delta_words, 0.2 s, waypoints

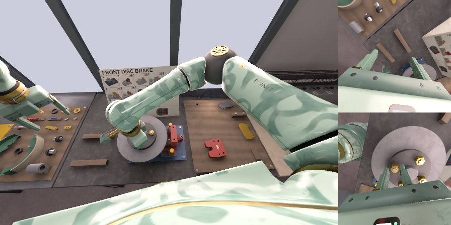R -127 467 182, 1 100 0, -66 0 75, 30. L -439 356 227, 0 100 0, 72 0 69, 89. Base. Head -12 54. Camera 602, 0 81 59, 100 0 0

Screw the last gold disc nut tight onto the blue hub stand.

R down 1 ccw 21 close 7 L right 0
